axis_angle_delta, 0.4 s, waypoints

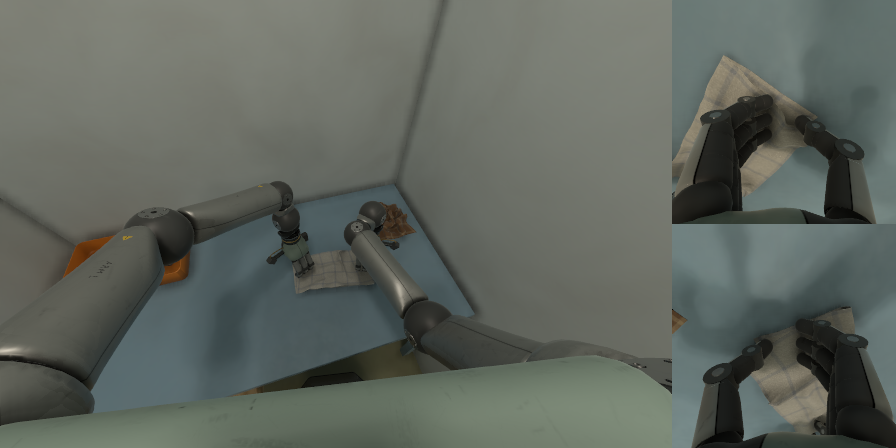R 534 -153 820, -11 0 -99, -96 27 10, 26, tips 0 -22 144, 23 22 147, 0 22 147, -23 22 147. L 541 82 820, -12 -3 -99, 81 58 -12, 26, tips 0 22 144, 23 -21 146, 0 -21 146, -23 -21 146. Base. Head -6 53. Camera 129 -7 1589, 60 -6 -80, -10 -100 0

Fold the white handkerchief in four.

right position: -0.6 -0.1 -0.2; rotation: -0.01 -0.26 0.96 3.8; gripper: 4.1; thumb: 0.0 -1.2 0.1; index: 0.0 0.6 0.0; middle: 0.0 0.6 0.0; ring: 0.0 0.6 0.0
left position: -0.5 -0.1 -0.2; rotation: 0.09 -0.12 -0.99 5.5; gripper: 3.7; thumb: 0.0 1.0 0.1; index: 0.0 -0.4 0.0; middle: 0.0 -0.4 0.0; ring: 0.0 -0.4 0.0
base: 0.0 0.0 0.0
